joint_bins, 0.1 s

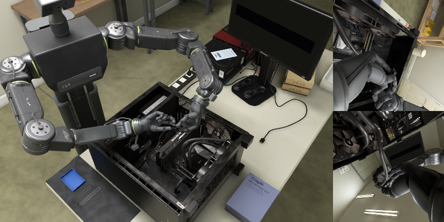R joints 81 10 -114 96 -60 -43 33, 517 191 342, 85 42 33, -39 91 -16, 18, tips 13 25 104, 20 56 105, 5 56 105, -8 34 56, -17 33 50. L joints 70 64 -72 89 127 -61 86, 545 212 344, -6 -100 -7, -38 -4 92, 5, tips 15 -27 104, 13 -51 105, 5 -38 52, -9 -36 47, -18 -35 43. Torso joints 776. Base. Camera 1099 -192 1169, -58 36 -73, 55 83 -2

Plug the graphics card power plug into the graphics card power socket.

127 126 127 123 125 127 133 70 128 128 128 128 128 128 128 128 128 128 128 128 128 128 128 128 128 128 128 128 128 128 0 128 128 128 128 128 128 128 128 128 128 128 128 128 128 128 128 128 128 128
